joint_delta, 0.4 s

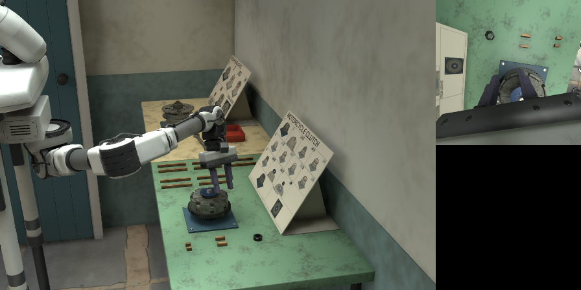R joints 58 106 -85 104 90 -98 -66, 751 -102 136, 12 -28 -95, -93 -36 -1, 37. Torso joints 612. Base. Camera 483 -1480 848, 17 91 -38, 98 -18 -1

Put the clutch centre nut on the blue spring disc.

R476504480439536476638500 T499 B500500500
